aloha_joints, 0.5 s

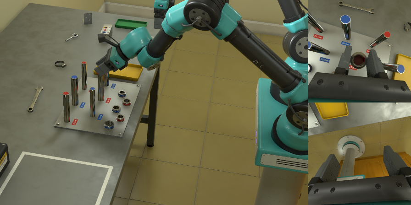R joints -7 26 108 -26 51 24, 582 -275 213, 0 0 -100, 0 -100 0, 94. L joints -14 49 107 -125 37 -49, 752 40 141, 74 10 -67, 13 -99 0, 34. Camera 337 1630 1122, 11 -82 -57, -98 -17 6
[-0.248, 0.855, 1.864, -2.178, 0.640, -0.862, 0.37, -0.115, 0.459, 1.892, -0.455, 0.886, 0.422, 1.00]

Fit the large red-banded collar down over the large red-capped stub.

[-0.218, 0.916, 1.861, -2.273, 0.666, -0.778, 0.32, -0.115, 0.459, 1.891, -0.455, 0.886, 0.422, 1.00]
